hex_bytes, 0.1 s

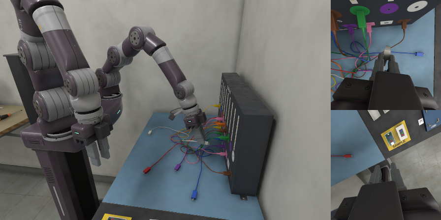R -199 332 430, 5 100 -3, -46 0 -89, 26. L 140 418 646, 33 93 -16, -44 0 -90, 15. Base. Camera 562, -1 40 92, 100 3 0

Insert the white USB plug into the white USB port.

800800800800800800BA2841823901845806750FFF800800800
